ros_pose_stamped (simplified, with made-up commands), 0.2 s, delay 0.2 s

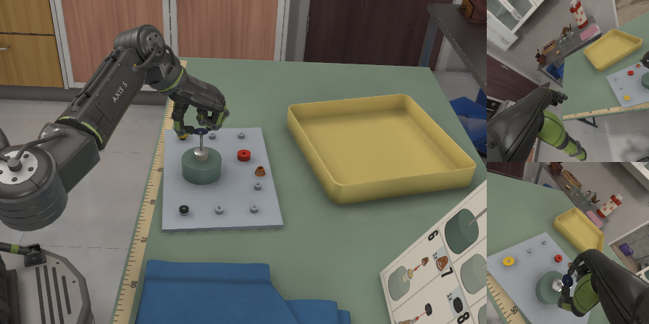R 504 -273 102, 1 0 -100, 100 2 1, 13, tips 17 27 107, 18 65 108, 7 45 63, -10 42 56, -22 42 51. L 426 36 320, 0 0 -100, -100 0 0, 96, tips 15 12 123, 21 -106 124, 4 -106 125, -13 -107 122, -28 -104 102. Base. Camera 241 -1106 674, 31 75 -59, 93 -36 4
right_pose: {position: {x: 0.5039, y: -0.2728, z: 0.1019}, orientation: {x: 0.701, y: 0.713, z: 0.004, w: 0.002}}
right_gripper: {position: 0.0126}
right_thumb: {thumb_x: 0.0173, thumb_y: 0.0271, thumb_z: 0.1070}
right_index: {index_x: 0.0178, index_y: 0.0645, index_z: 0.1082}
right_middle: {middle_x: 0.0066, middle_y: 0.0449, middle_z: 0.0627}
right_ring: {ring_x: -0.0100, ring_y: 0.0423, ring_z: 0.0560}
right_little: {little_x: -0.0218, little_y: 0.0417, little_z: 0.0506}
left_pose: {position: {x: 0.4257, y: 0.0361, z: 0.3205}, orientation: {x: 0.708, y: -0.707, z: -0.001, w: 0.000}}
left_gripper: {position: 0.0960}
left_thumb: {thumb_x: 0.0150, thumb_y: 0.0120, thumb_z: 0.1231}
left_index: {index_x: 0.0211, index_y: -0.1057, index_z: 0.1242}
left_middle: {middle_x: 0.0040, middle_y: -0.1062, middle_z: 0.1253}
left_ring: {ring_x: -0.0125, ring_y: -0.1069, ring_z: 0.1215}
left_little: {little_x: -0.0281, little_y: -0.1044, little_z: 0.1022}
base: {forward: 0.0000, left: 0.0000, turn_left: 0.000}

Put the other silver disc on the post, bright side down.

right_pose: {position: {x: 0.5050, y: -0.2730, z: 0.0975}, orientation: {x: 0.701, y: 0.713, z: 0.004, w: 0.002}}
right_gripper: {position: 0.0000}
right_thumb: {thumb_x: 0.0175, thumb_y: 0.0345, thumb_z: 0.1030}
right_index: {index_x: 0.0195, index_y: 0.0544, index_z: 0.1034}
right_middle: {middle_x: 0.0066, middle_y: 0.0450, middle_z: 0.0627}
right_ring: {ring_x: -0.0101, ring_y: 0.0425, ring_z: 0.0559}
right_little: {little_x: -0.0214, little_y: 0.0417, little_z: 0.0505}
left_pose: {position: {x: 0.4256, y: 0.0363, z: 0.3205}, orientation: {x: 0.708, y: -0.707, z: 0.000, w: 0.001}}
